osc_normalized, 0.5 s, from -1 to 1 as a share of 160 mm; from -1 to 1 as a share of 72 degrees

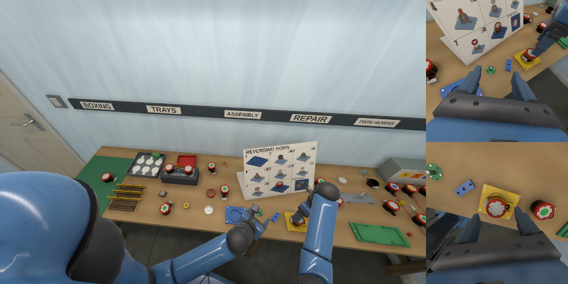R 521 -274 915, 0 0 -100, 67 -74 0, 74. L 432 -74 950, 74 -33 -59, -41 -91 0, 66. Base. Head 20 44. Camera 107 28 1673, 68 25 -70, 34 -94 0

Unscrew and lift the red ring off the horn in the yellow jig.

[0.001, 0.006, -0.231, 0.000, 0.000, 0.000, -0.36, 0.000, 0.000, 0.000, 0.000, 0.000, 0.000, -0.40, 0.000, 0.000, 0.000, 0.000, 0.000]
